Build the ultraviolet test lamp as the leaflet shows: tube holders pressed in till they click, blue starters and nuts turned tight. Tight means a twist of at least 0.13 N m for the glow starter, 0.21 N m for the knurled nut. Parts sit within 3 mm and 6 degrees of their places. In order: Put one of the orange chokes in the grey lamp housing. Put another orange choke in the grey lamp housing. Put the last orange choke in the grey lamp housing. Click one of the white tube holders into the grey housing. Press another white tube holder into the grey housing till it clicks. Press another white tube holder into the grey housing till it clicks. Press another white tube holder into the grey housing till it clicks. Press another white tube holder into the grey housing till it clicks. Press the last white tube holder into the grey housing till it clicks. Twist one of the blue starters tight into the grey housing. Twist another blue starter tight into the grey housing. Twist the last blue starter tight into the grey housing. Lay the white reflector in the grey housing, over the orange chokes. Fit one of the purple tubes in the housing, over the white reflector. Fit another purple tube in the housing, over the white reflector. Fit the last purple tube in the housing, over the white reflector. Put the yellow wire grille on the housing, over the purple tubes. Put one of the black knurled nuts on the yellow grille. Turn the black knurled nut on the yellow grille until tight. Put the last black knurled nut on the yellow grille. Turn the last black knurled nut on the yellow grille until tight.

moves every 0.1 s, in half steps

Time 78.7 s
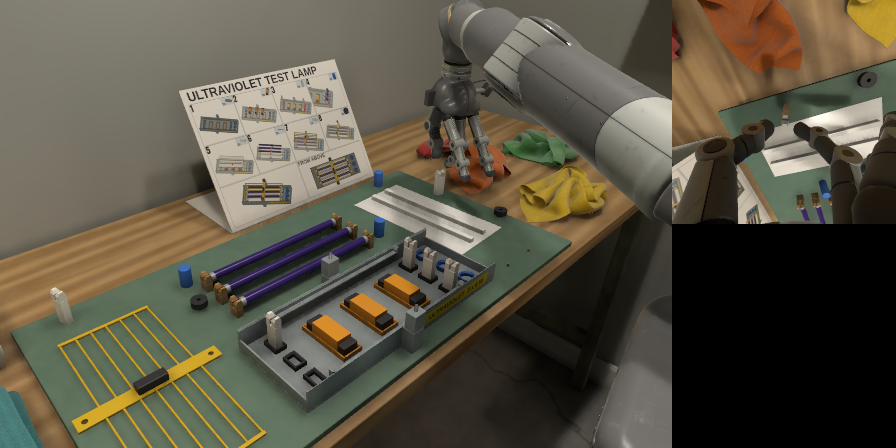C530 R562613525498600505539505408026t500474676i530625657m500523678r470624657e565540423

R500516500
R500530500500502500500
R498538499500502500500
R498540499
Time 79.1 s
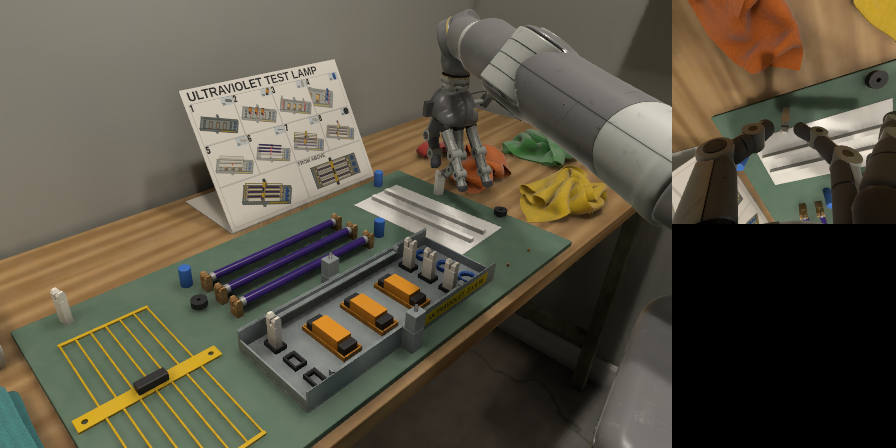C530 R562620525498600504537505407026t500474676i530625657m500523678r470624657e564543424

R501536498t500505500m500496500
R500524500t500506500m500495500
R500514500m500495500
Rt500506500m500495500
